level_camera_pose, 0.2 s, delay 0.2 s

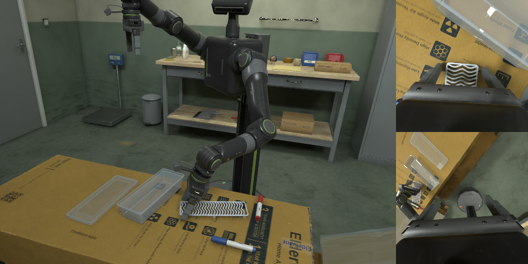R -259 146 1193, 0 100 0, -44 0 90, 110. L -33 631 825, -38 92 -1, -2 0 100, 98. Camera 1388, 1 39 92, 100 -2 0
R435536548500600500456500590110 L492658456462592499498500600098

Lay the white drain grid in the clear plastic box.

L492658456462593499498500600058
